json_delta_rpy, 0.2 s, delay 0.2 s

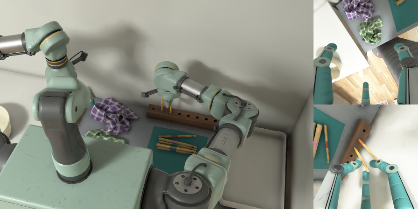R 635 -73 149, 47 0 -88, 88 0 47, 23, tips 0 -20 147, 17 10 147, -17 10 147. L 397 219 317, 0 0 -100, 0 -100 0, 142, tips 0 82 147, 71 -41 147, -71 -41 147. Camera -302 -239 1205, 63 15 -76, 24 -97 0

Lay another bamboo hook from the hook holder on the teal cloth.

{"right": {"position": {"x": 0.7, "y": -0.3, "z": -2.7}}}
